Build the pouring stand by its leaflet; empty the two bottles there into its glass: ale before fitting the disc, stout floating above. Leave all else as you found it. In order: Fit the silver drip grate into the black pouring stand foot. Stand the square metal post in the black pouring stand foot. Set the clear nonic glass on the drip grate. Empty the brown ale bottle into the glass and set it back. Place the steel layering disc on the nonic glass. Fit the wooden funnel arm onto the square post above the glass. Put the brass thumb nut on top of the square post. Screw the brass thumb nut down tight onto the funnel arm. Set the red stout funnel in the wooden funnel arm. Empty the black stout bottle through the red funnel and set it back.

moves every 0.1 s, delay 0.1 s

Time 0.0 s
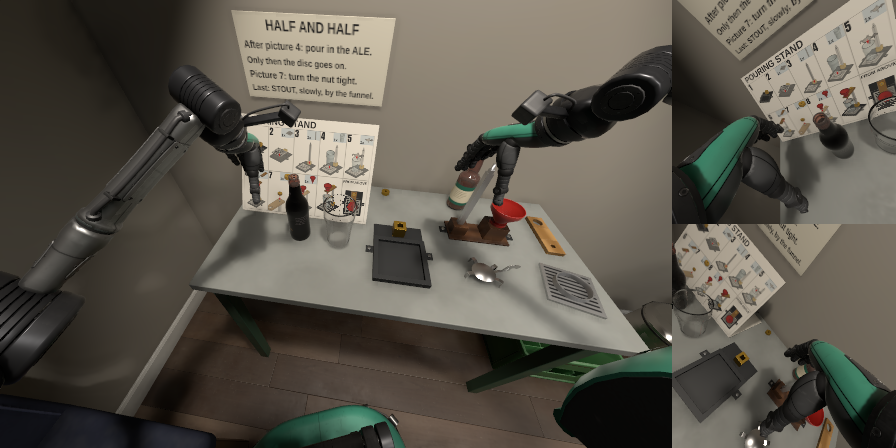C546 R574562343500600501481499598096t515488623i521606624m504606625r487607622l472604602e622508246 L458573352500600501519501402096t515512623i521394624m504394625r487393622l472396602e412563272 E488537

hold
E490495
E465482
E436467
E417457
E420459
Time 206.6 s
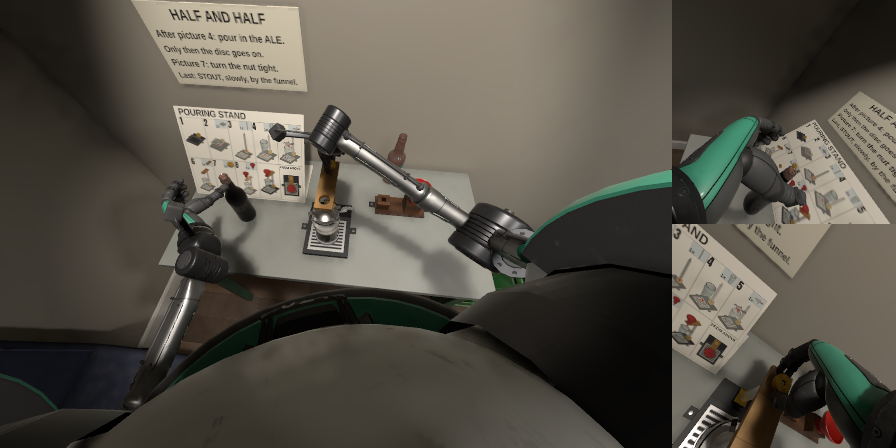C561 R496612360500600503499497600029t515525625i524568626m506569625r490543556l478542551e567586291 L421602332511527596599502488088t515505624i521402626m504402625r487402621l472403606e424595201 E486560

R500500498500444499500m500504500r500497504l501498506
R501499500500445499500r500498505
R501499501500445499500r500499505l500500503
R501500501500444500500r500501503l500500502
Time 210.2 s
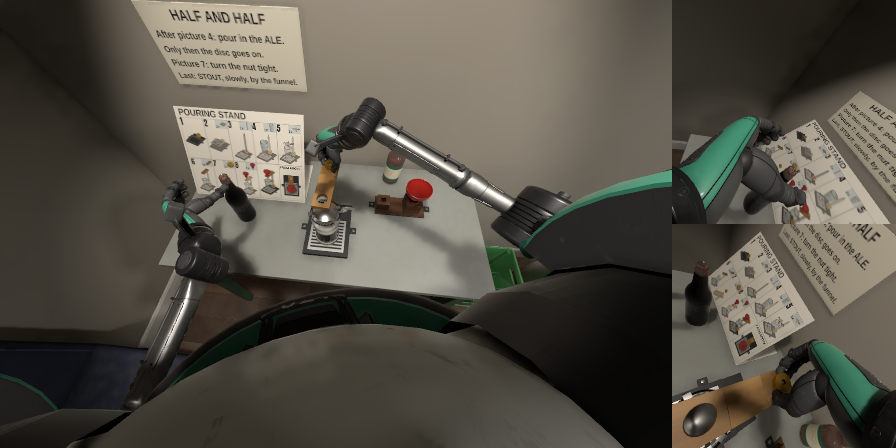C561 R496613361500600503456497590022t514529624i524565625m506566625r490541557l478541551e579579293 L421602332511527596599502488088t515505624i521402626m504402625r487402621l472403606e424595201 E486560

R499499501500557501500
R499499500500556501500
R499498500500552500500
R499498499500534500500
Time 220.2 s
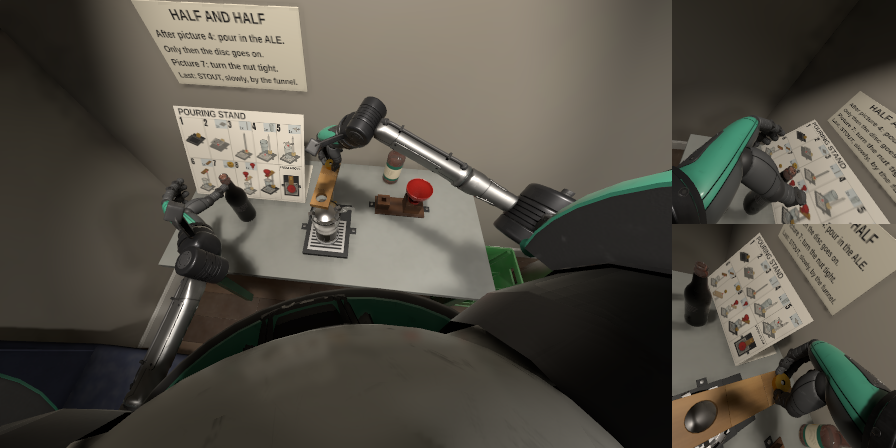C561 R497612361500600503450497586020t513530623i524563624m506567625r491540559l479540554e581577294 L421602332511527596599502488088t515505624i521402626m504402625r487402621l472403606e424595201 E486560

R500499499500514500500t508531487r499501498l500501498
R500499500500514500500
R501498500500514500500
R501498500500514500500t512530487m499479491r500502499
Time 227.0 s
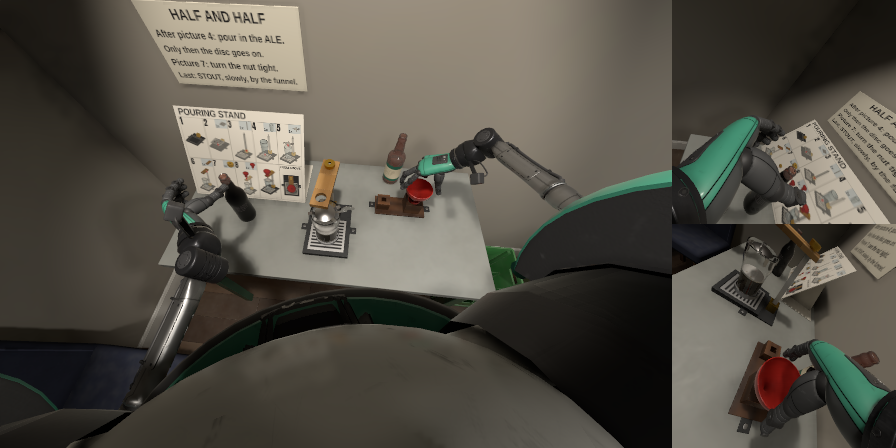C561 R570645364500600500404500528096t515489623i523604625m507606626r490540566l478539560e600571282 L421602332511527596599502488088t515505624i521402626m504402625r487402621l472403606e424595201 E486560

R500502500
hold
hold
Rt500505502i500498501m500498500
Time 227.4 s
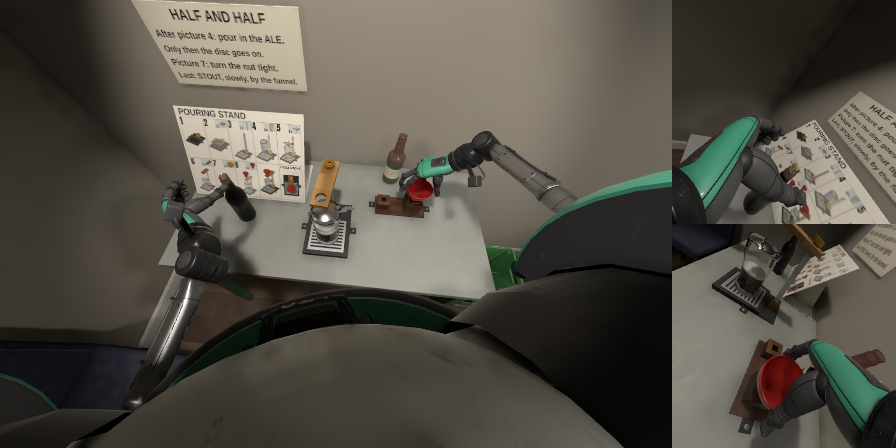C561 R570647364500600501404500528096t515489623i523604625m507606626r490540566l478539560e600572282 L421602332511527596599502488088t515505624i521402626m504402625r487402621l472403606e424595201 E486560

Rt500508502i500495501m500496500
Rt500506501m500496500
Ri501497500m500496500
Rt500497500i500502500m500496500
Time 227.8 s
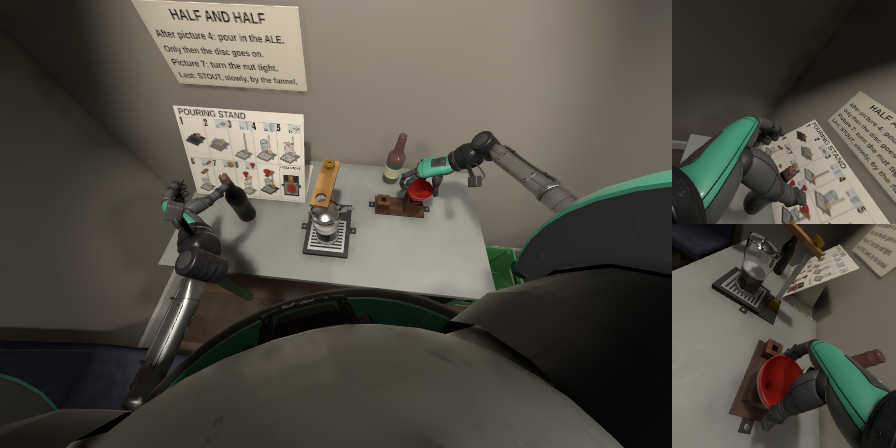C561 R570647364500600501404500528092t515494624i523600626m507602626r490540566l478539560e600572282 L421602332511527596599502488088t515505624i521402626m504402625r487402621l472403606e424595201 E486560

Rm500496500
Ri500501500m500495500
Ri500501500m500495500
Ri500502499m500495500
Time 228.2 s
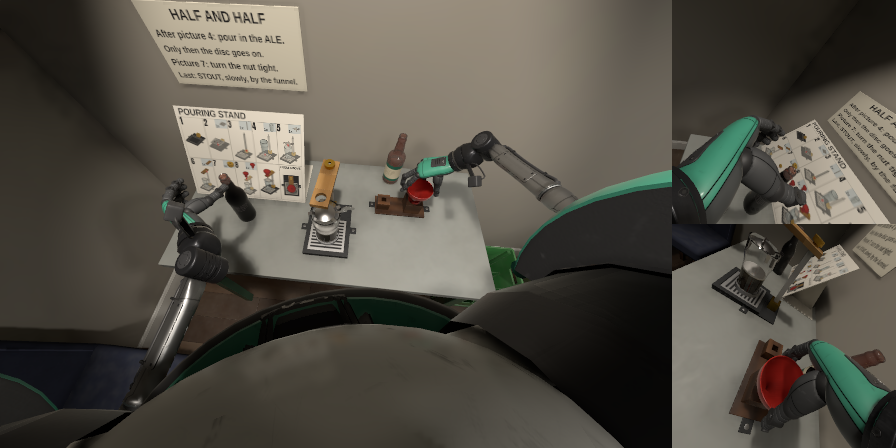C561 R570647364500600501404500528092t515492624i523602626m507597625r490540566l478539560e600572282 L421602332511527596599502488088t515505624i521402626m504402625r487402621l472403606e424595201 E486560

Rm500495500
Rm500495500
Rm500495500
Rm500495500
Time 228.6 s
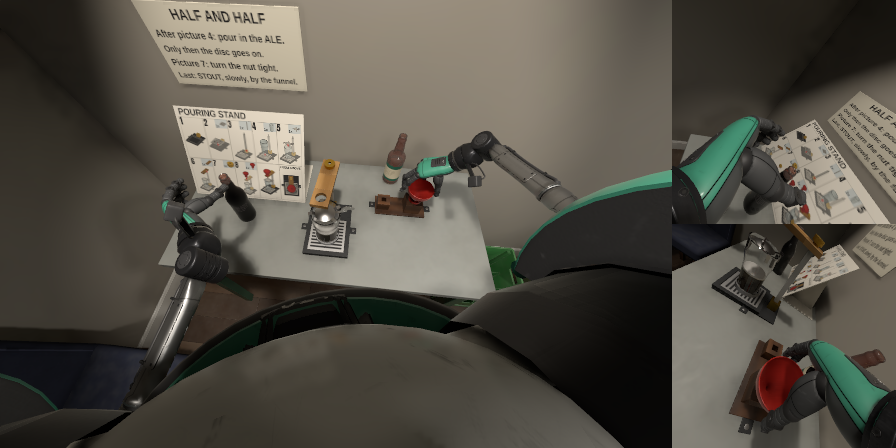C561 R570647364500600501404500528091t515491624i524603625m506591625r490540566l478539560e600572282 L421602332511527596599502488088t515505624i521402626m504402625r487402621l472403606e424595201 E486560

Rm500495500
Rt500504501i500496501m500499500
Rt500510503i500493502m500498500r500500498l501500499
Rt500516503i500492502m500495499r500500497l501500497
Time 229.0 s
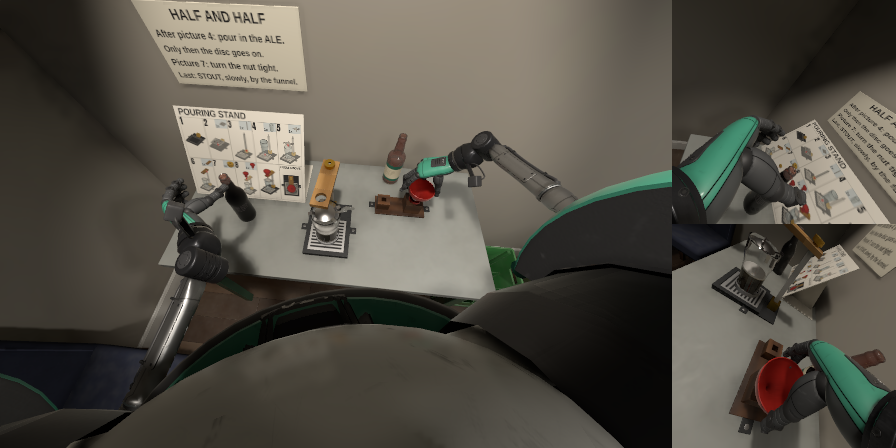C561 R570647364500600501404500528089t515491624i523603625m506587626r490540566l478539560e600572282 L421602332511527596599502488088t515505624i521402626m504402625r487402621l472403606e424595201 E486560

Ri500493502m500492499r500500497
Ri500496501m500490499r500500497l501500497
Rr500500497
Rr500500497l501501498
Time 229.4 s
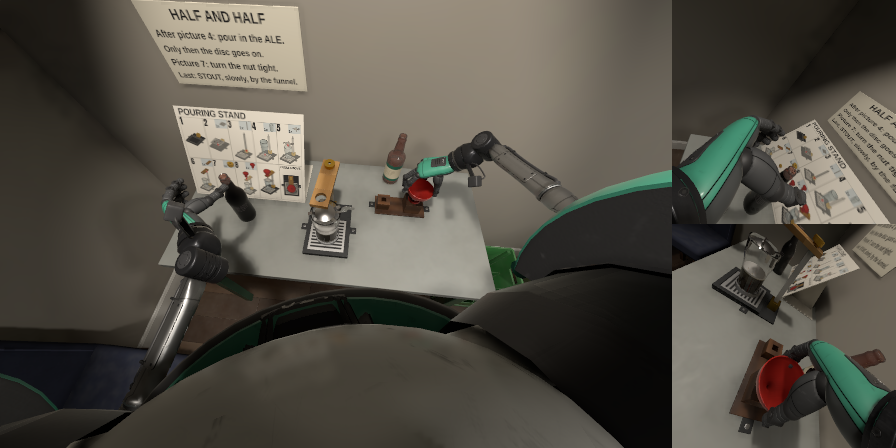C561 R570647364500600501404500528081t515497625i524596627m506589626r490540563l479539556e600572282 L421602332511527596599502488088t515505624i521402626m504402625r487402621l472403606e424595201 E486560

Rr500500497l500500498
hold
Rr500501497l500500498
hold
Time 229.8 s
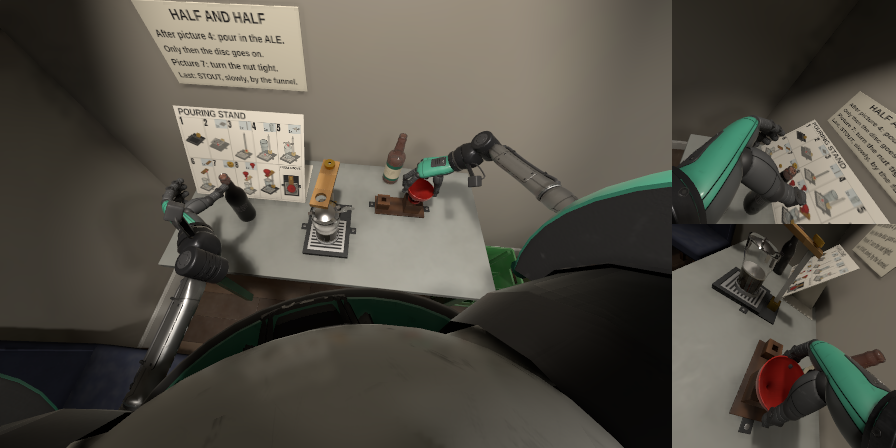C561 R570647364501600501404500528080t515497625i524595627m506589626r491540559l479539554e600572282 L421602332511527596599502488088t515505624i521402626m504402625r487402621l472403606e424595201 E486560

hold
Rr499501499l500501499
hold
hold
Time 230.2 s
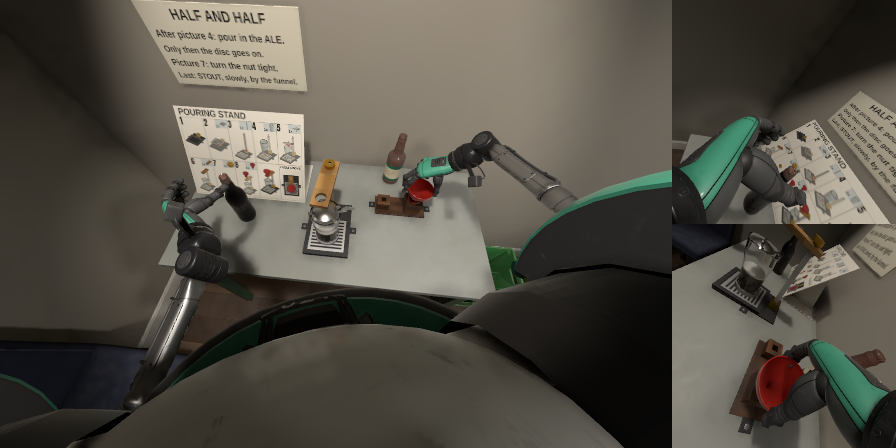C561 R570647364500600501404500528080t515497625i524595627m506589626r490541557l479540552e600572282 L421602332511527596599502488088t515505624i521402626m504402625r487402621l472403606e424595201 E486560

R500493500t499510501r500501499l500501499
R500485500
R499475499
R497468498
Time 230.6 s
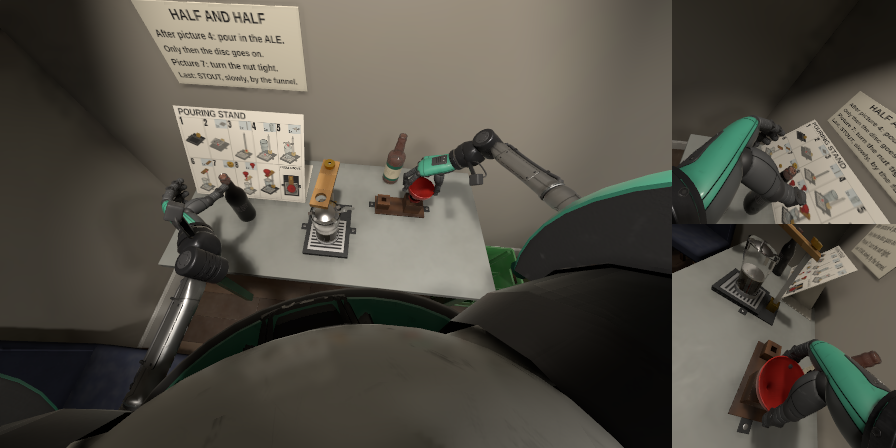C561 R570644364500600501404500528080t515497625i524595627m506588626r490542556l478541551e601571282 L421602331511527596599502488088t515505624i521402626m504402625r487402621l472403606e424595201 E486560

R491464495e517483494
R483465491e517482493
R474465486
R466465483
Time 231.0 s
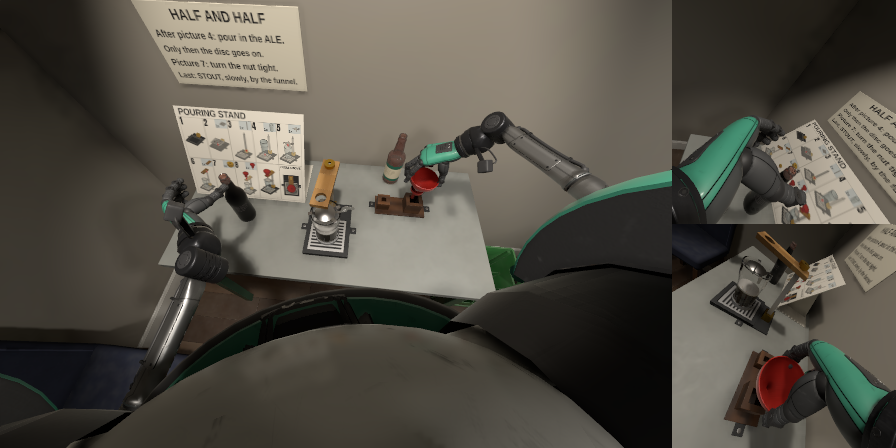C561 R567630363501600501404500528080t515497625i524595627m506588626r490542556l478541551e607565279 L421602332511527596599502488088t515505624i521402626m504402625r487402621l472403606e424595201 E486560

R461466481
R459467481
R458467482
R456467482
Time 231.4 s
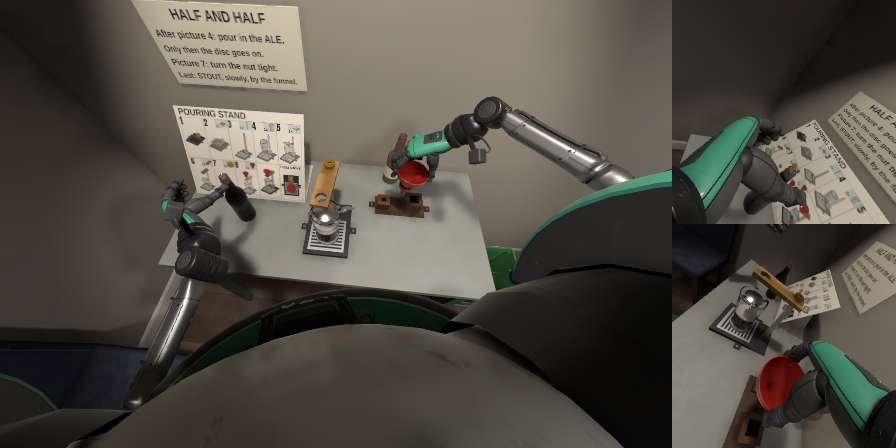C561 R554618356501600501404501528080t515497625i524595627m506588626r490542556l478541551e612559277 L421602332511527596599502488088t515505624i521402626m504402625r487402621l472403606e424595201 E486560

R456468482
R455469483
R455470483
R454471483
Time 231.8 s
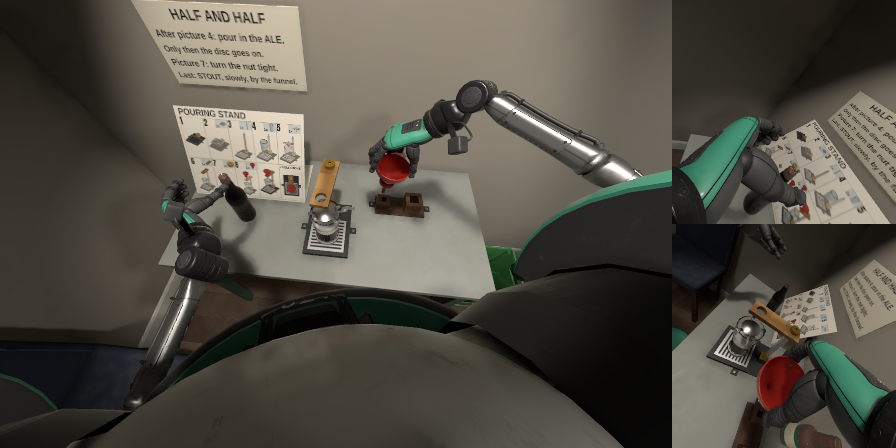C561 R534604348501600501404501528080t515497625i524595627m506588626r490542556l478541551e610559280 L421602332511527596599502488088t515505624i521402626m504402625r487402621l472403606e424595201 E486560

R453472484
R451475484
R450479484
R450483485
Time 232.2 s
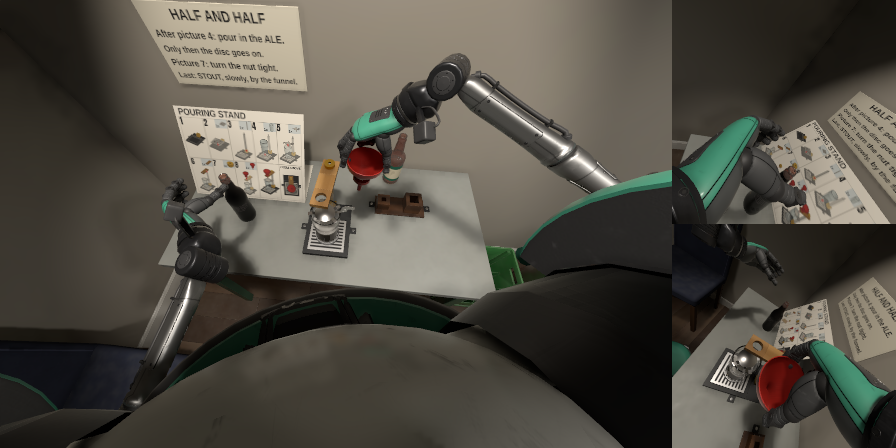C561 R514593342501600501404500528080t515497625i524595627m506588626r490542556l478541551e602564288 L421602332511527596599502488088t515505624i521402626m504402625r487402621l472403606e424595201 E486560

R455492487
R462501490
R473511493
R483516496
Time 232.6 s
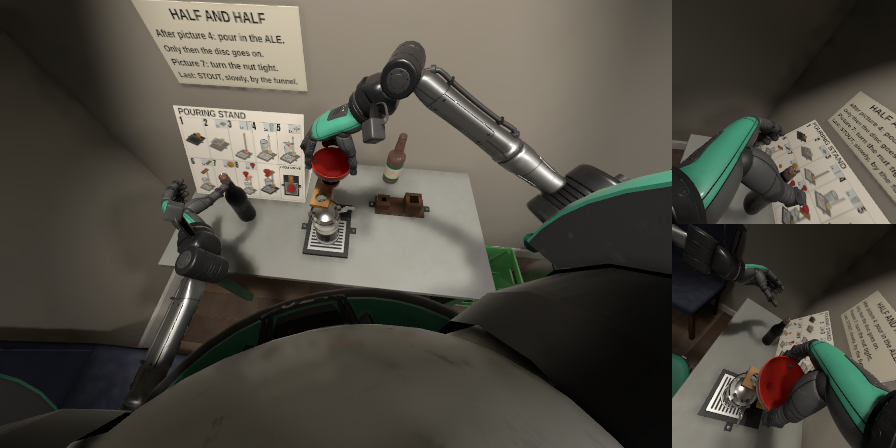C561 R496589336501600500404501528080t515497625i524595627m506588626r490542556l478541551e590569296 L421602332511527596599502488088t515505624i521402626m504402625r487402621l472403606e424595201 E486560

R493515498
R498509499
R500504500
R500503500
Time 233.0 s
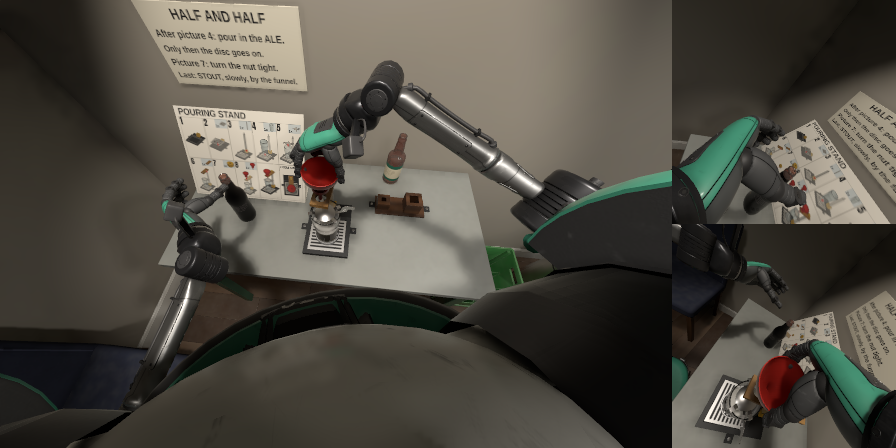C561 R491595335500600500404500528080t515497625i524595627m506588626r490542556l478541551e586572296 L421602332511527596599502488088t515505624i521402626m504402625r487402621l472403606e424595201 E486560

hold
hold
hold
hold
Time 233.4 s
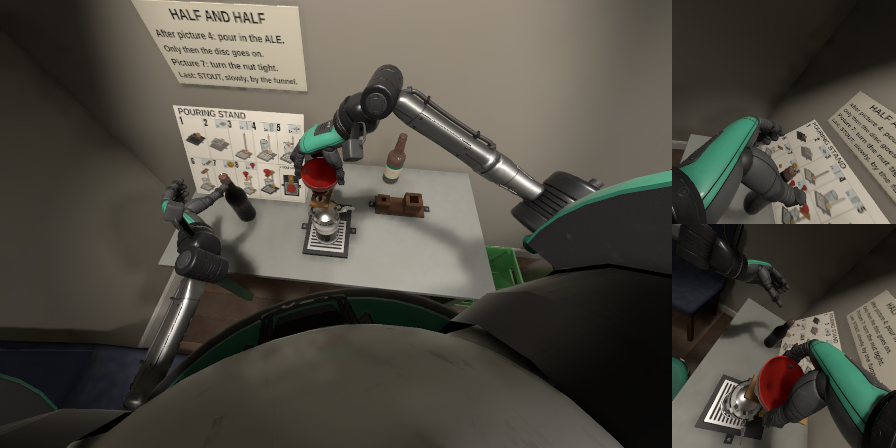C561 R491596335500600500404500528080t515497625i524595627m506588626r490542556l478541551e587572295 L421602332511527596599502488088t515505624i521402626m504402625r487402621l472403606e424595201 E486560

R500500500499500499500
R500501500
R499503500498500499500
R498504499497500499500
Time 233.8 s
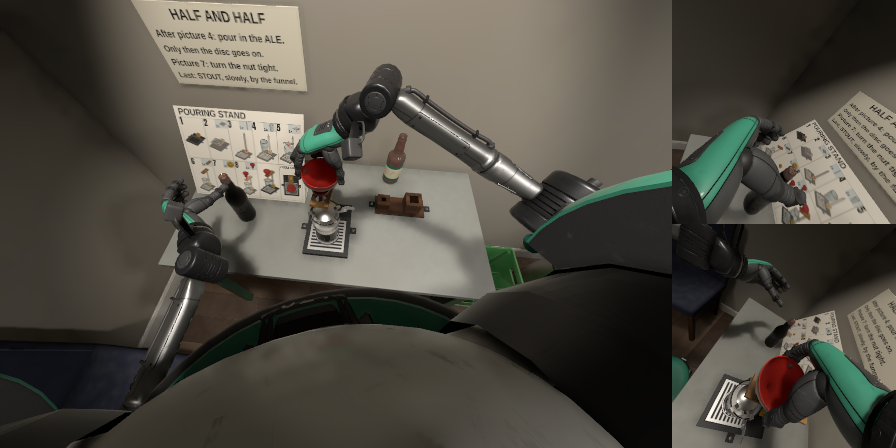C561 R491596335501600500404501528080t515497625i524595627m506588626r490542556l478541551e586572296 L421602332511527596599502488088t515505624i521402626m504402625r487402621l472403606e424595201 E486560

R498505499
R499505500499500499500
R500505500499500499500
R500505500
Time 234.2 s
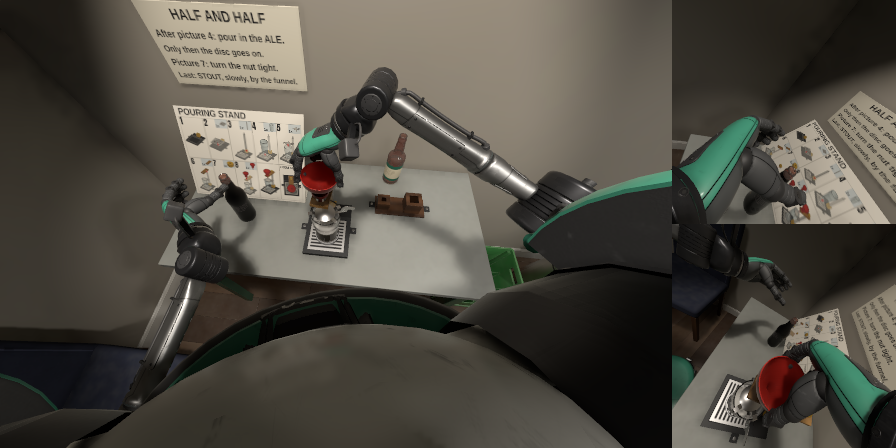C561 R491598335502600497404503528080t515497625i524595627m506588626r490542556l478541551e585573296 L421602332511527596599502488088t515505624i521402626m504402625r487402621l472403606e424595201 E486560

R500505499
R500505499
R501505500
R502505500
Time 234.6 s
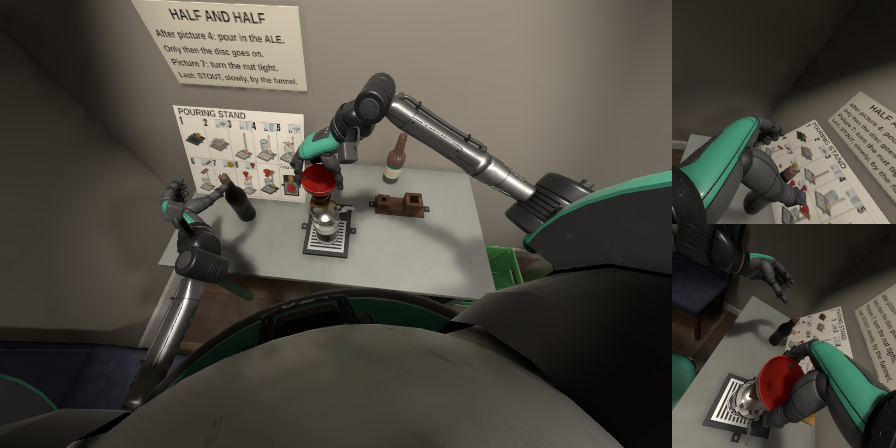C561 R491600335503600496404504528080t515497625i524595627m506588626r490542556l478541551e585573296 L421602332511527596599502488088t515505624i521402626m504402625r487402621l472403606e424595201 E486560

R503504500
R503503499
R503503500
R502503500
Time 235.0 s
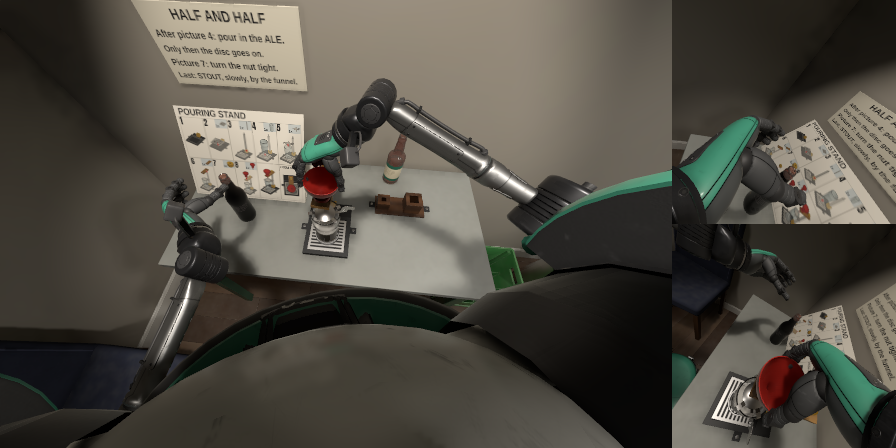C561 R492602335503600496404504528080t515497625i524595627m506588626r490542556l478541551e586573295 L421602332511527596599502488088t515505624i521402626m504402625r487402621l472403606e424595201 E486560

R501503500
hold
R500501500
hold
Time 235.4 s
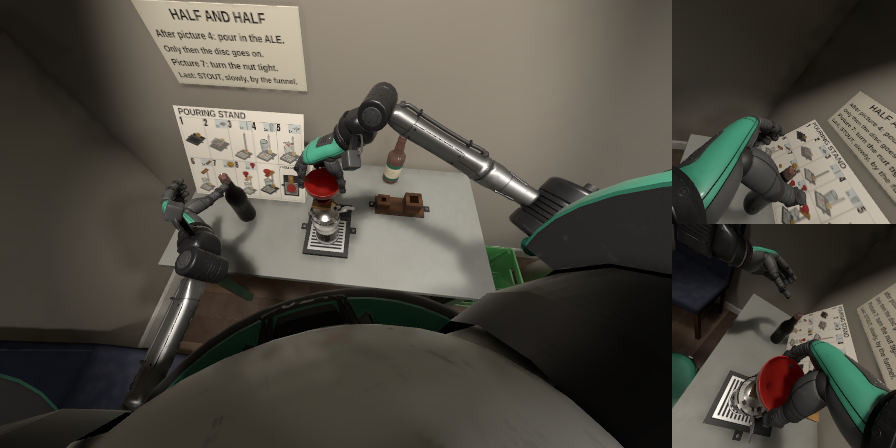C561 R492603335503600496404504528080t515497625i524595627m506588626r490542556l478541551e586574294 L421602332511527596599502488088t515505624i521402626m504402625r487402621l472403606e424595201 E486560

hold
hold
Rt500504501i500499500m500495500 L495505500500503500500t500501500i500499500m500499500r500499500l500498499
Rt499500500i500499500m500499500 L490513499500507500500
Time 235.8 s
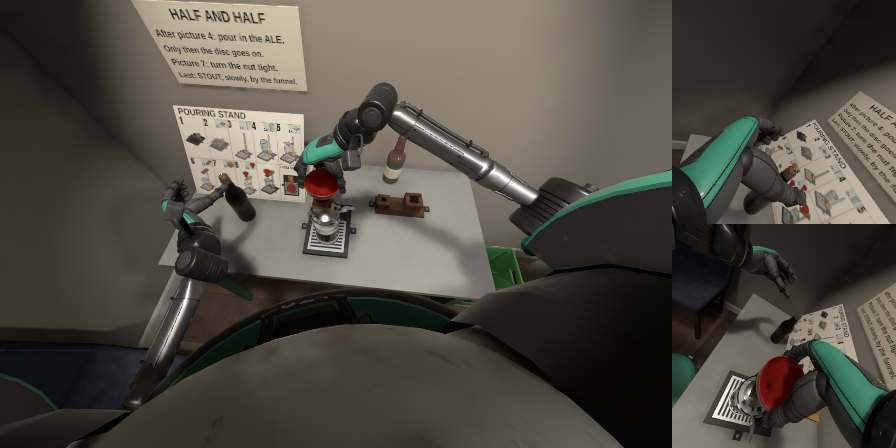C561 R492603335503600496404504528080t515497625i524595627m506588626r490542556l478541551e586574294 L421602332511527596599502488088t515505624i521402626m504402625r487402621l472403606e424595201 E486560

Rt500499500i500501500m500501500 L485527498500512500500r500499500
R499498499t500499500i500503500m500502500 L484538498500515499500
Rt500499500i500503500m500502500 L485545499501517499500
R500498500t500499500i500502500m500503500 L488545500501517500500
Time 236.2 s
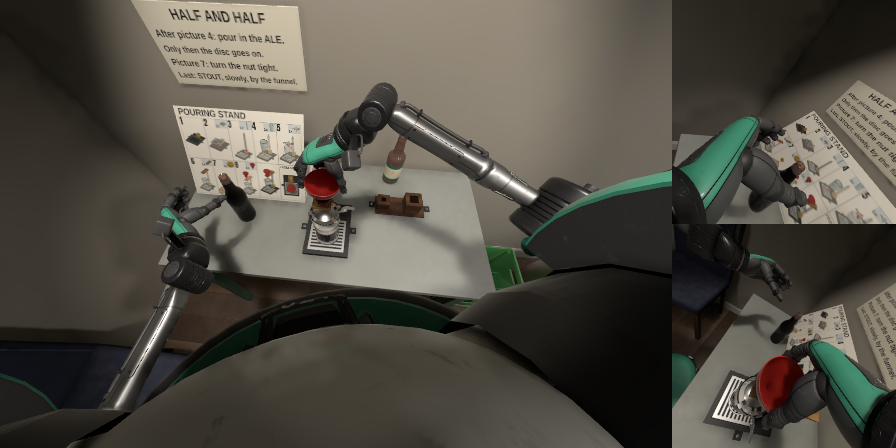C561 R492603335503600496404504528084t515494625i524597627m506590626r490542556l478541551e586574294 L417611331525527593596501474090t515506624i521401625m504401625r487401621l473402606e416591198 E486560

R501495501t500495499i500504499m500509500r500500503l500500502 L492538501500514500500
R501491500t501494498i500506498m500513499r500499504l500499503 L496528502500510500500e520509506
R501488500t501496499r500497505l501498506 L498523503499507499500e505504509
R501488500t501500500i500503499r500499505 L498522504498507499500e475493513
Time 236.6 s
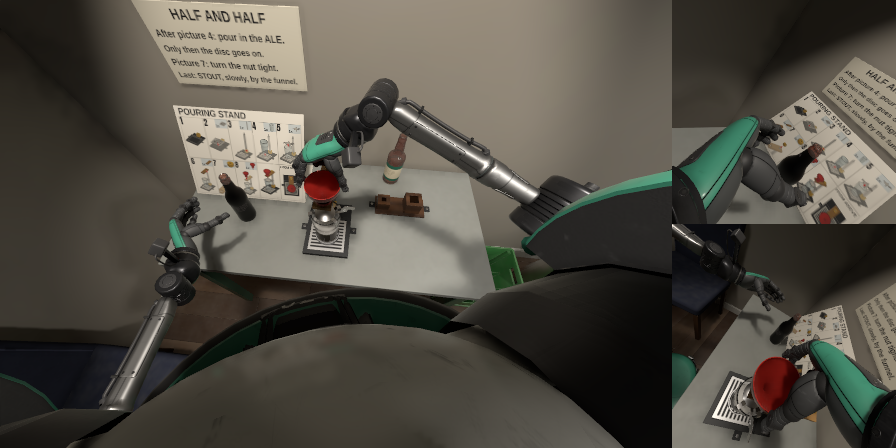C561 R492601335503600496404504528096t515490624i524602626m507599626r490542559l478541553e586573295 L414626332543526587589502455090t515506624i521401625m504401625r487401621l473402606e420593199 E486560

R502485500t500501500r500500504l500500503 L497523506499508500500e450483522
R508472499i500502499r500501503l500500502 L493529514500511500500e441477541
R516458498r500500502l500500502 L490535521501514499500e449476558
R525453498r500500502 L486533528500515499500
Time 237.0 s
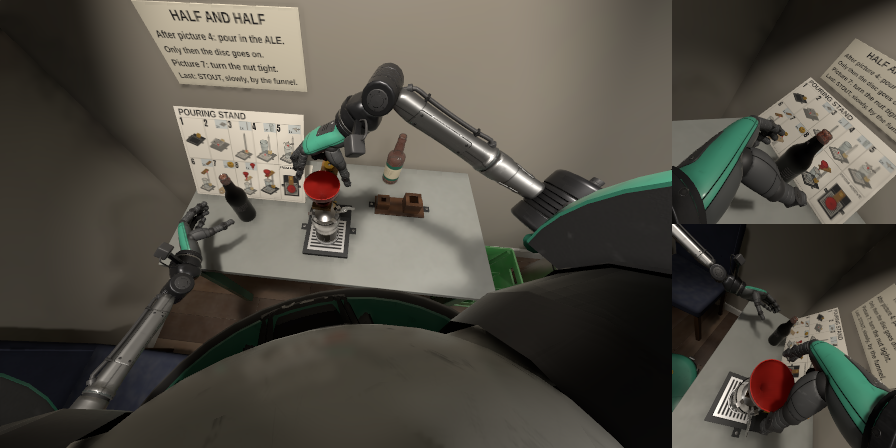C561 R494594335503600496404504528096t515490623i524603625m507604625r490541564l478540558e587571296 L414637335554526580583501444090t515506624i521401625m504401625r487401621l473402606e405588209 E486560

R533455498i500503499 L487527530500514500500
R542461498500502500500 L491516525499511500500
R547468499500503500500 L495507517499507500500
R551478500500506500500 L497502509
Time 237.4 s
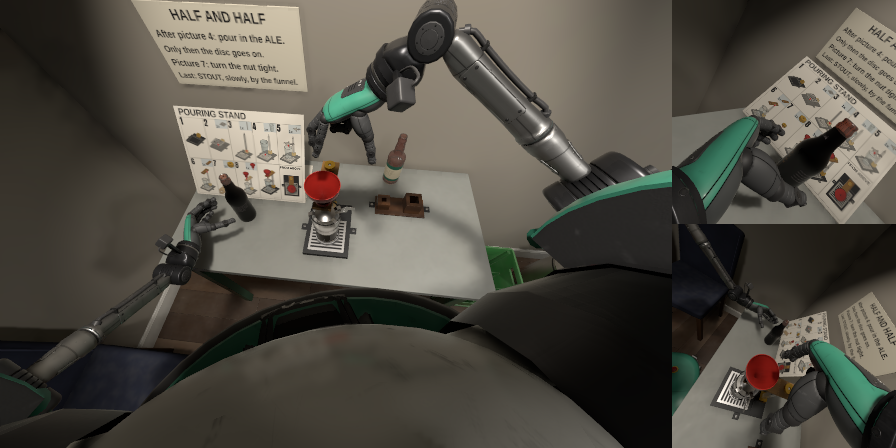C561 R506576333502600497404503529096t515489623i523601626m507604625r490541566l478539559e596563295 L409648345568525569571501429090t515506624i521401625m504401625r487401621l473402606e397582234 E486560

R553487501500508500500
R550498502500509499500
R544506503500509500500 L500500500500500500500
R537510503500508500500e532451463
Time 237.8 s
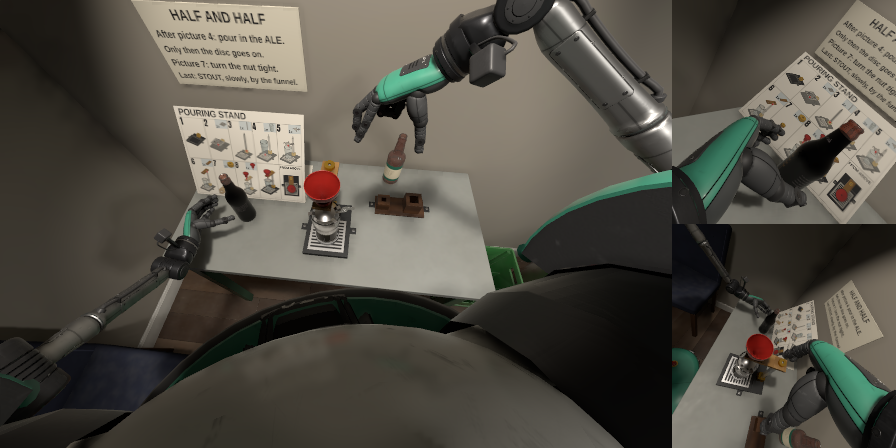C561 R524570334502600497407503537096t515489623i523602626m507604625r490541566l478539559e612552283 L408649348570525567569501427090t515506624i521401625m504401625r487401621l473402605e397582238 E486560

R528511502500506500500e521459472
R519511502500504499500
R516512501500504499500
R517511502500504500500
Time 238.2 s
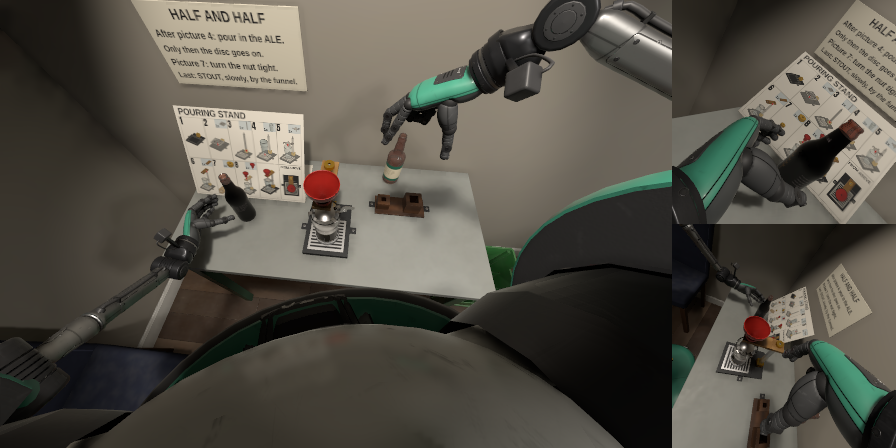C561 R538574335501600497411502546096t515489623i523602626m507604625r490541566l478539559e621539271 L408648348570525567569501427090t515506624i521401625m504401625r487401621l473402605e397582238 E486560

R518512502500504500500 L500500500
R522520502500505500500
R529533503501508500500
R532544503501509499500
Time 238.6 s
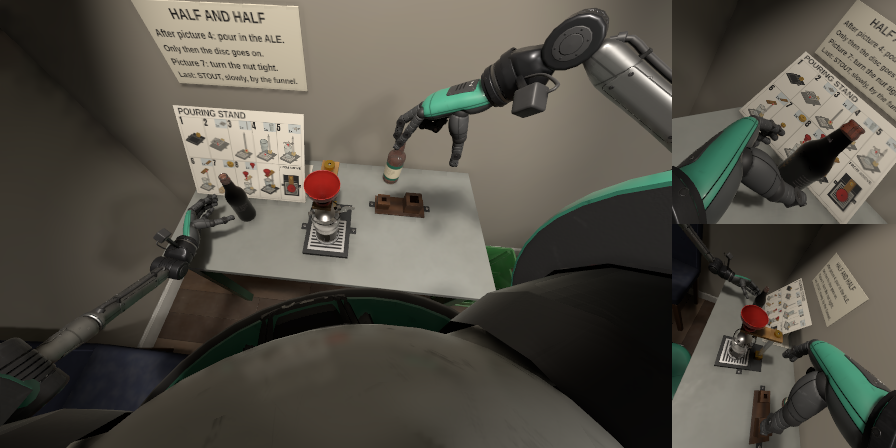C561 R546579336501600498414502552096t515489623i523602625m507604625r490541566l478539559e619552264 L408648347570525567569500427090t515506624i521401625m504401625r487401621l473402605e397582238 E486560

R529549503501509499500
R524552503501508499500e493517473
R520554503500507500500
R515555502501507500500
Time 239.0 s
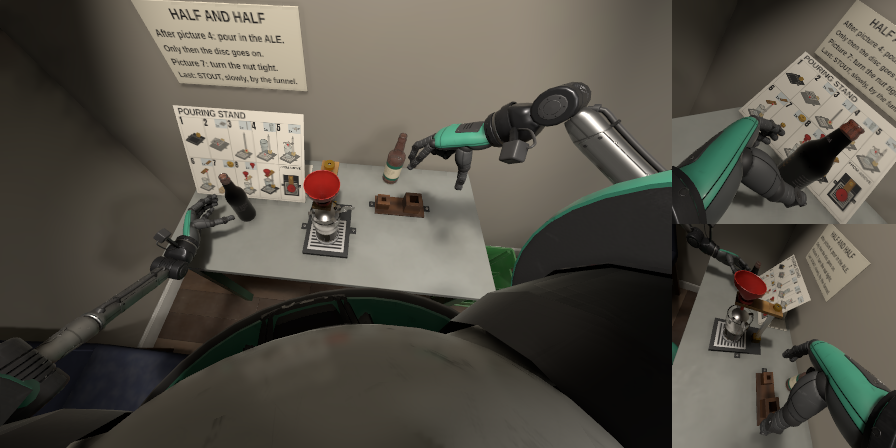C561 R558599337500600498421501562096t515489623i523602625m507604625r490541566l478539559e616564252 L408648348570525567569501427090t515506624i521401625m504401625r487401621l473402605e397582238 E486560

R511557502501507500500
R508556501501506500500
R506553501501505500500
R503543501501505500500
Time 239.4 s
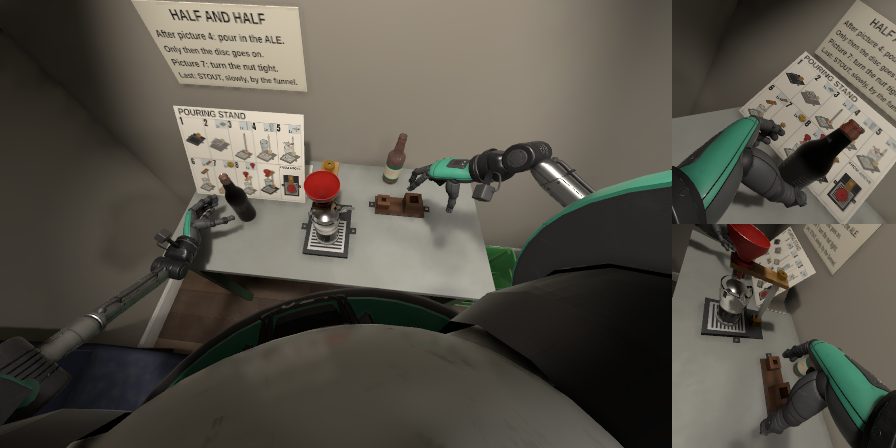C561 R563622338500600499428501569096t515489623i523602625m507604625r490541566l478539559e612570246 L408649348570525567569501427090t515506624i521401625m504401625r487401621l473402605e397582238 E486560

R501530500
R500517500
hold
hold
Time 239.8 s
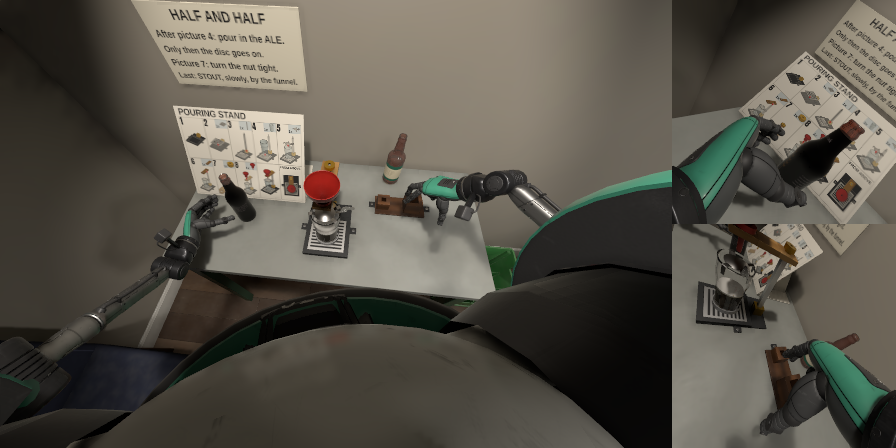C561 R564636338500600499431500572096t515489623i523602625m507604625r490541566l478539559e609574244 L408649348570525567569501427090t515506624i521401625m504401625r487401621l473402605e397582238 E486560

R500499500500501500500
hold
hold
L501500501
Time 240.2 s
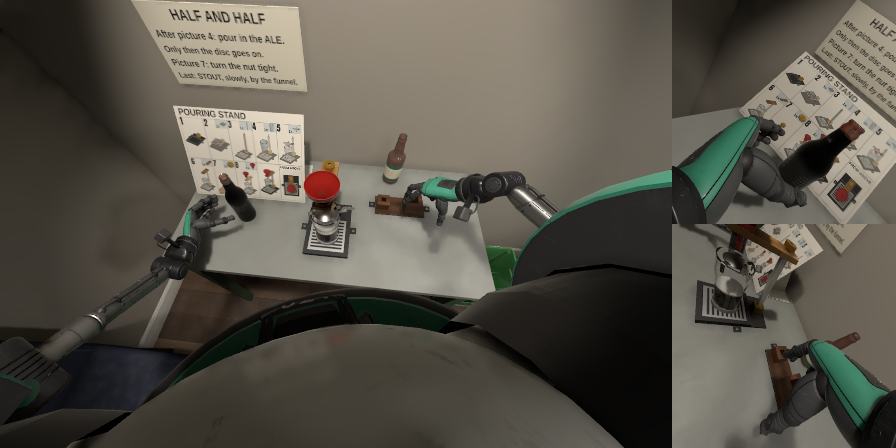C561 R564636338500600499431500573096t515489623i523602625m507604625r490541566l478539559e609574244 L408649348570525567569501427090t515506624i521401625m504401625r487401621l473402605e397582238 E486560

L505501504
L510503508
L517505513
L521507517
